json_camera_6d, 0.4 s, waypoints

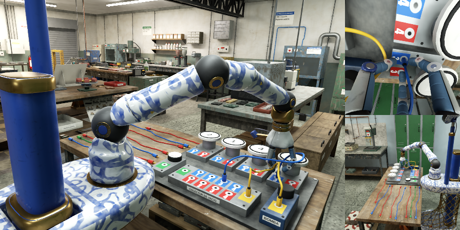R 389 192 920, 3 95 30, 86 -18 48, 31, tips 0 -23 147, 20 12 146, -21 13 147. Base. Camera 1363, 3 -96 -26
{"arm": {"position": [0.389, 0.192, 0.920], "rotation": [-0.512, -0.241, 0.825, 0.858, -0.182, 0.480], "gripper": 0.031, "thumb": [0.000, -0.023, 0.147], "index": [0.020, 0.012, 0.146], "middle": [-0.021, 0.013, 0.147]}, "base": [0.000, 0.000, 0.000]}

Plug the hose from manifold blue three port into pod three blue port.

{"arm": {"position": [0.369, 0.182, 0.920], "rotation": [-0.323, -0.263, 0.909, 0.946, -0.116, 0.303], "gripper": 0.031, "thumb": [0.000, -0.024, 0.147], "index": [0.019, 0.012, 0.147], "middle": [-0.020, 0.012, 0.147]}, "base": [0.000, 0.000, 0.000]}
